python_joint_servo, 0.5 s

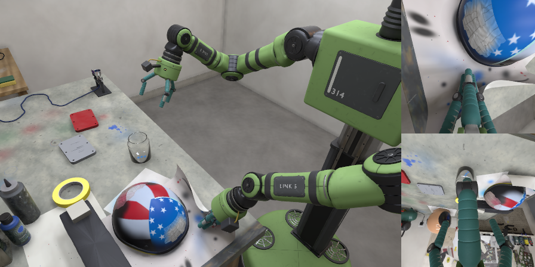R joints 5 54 28 108 -119 99 -43, 450 -485 229, 49 3 -87, -61 73 -31, 102. L joints 85 1 -127 79 51 -29 135, 532 -107 29, 40 -40 -82, 29 -80 53, 4. Torso joints 791. Camera 801 228 708, -48 -62 -62, -80 60 1
right.servo_j([0.095, 0.951, 0.485, 1.889, -2.079, 1.729, -0.751])
right.gripper.move(0.102)
left.servo_j([1.485, 0.022, -2.220, 1.383, 0.894, -0.504, 2.352])
left.gripper.move(0.004)
torso.move(0.791)

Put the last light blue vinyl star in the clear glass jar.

right.servo_j([0.096, 0.952, 0.484, 1.890, -2.079, 1.731, -0.749])
left.servo_j([1.392, 0.062, -2.127, 1.509, 0.700, -0.660, 2.452])
left.gripper.move(0.007)
